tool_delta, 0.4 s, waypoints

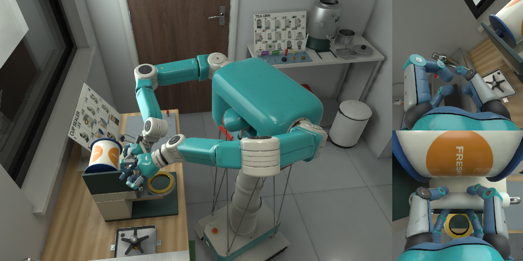R -291 898 751, -58 82 -6, 51 41 75, 49, tips 0 -31 123, 31 0 123, 0 32 123, -31 0 123. L -261 762 570, -89 41 -20, -20 5 98, 6, tips 0 0 123, 19 0 91, 0 -19 91, -19 0 91. Base. Camera 1190, -2 70 72, 100 3 0

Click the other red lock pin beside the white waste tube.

R533533461492496519489t500506500i494500500m500494500r505500500 L500500500500500500501t500500500i500500500m500500500r500500500
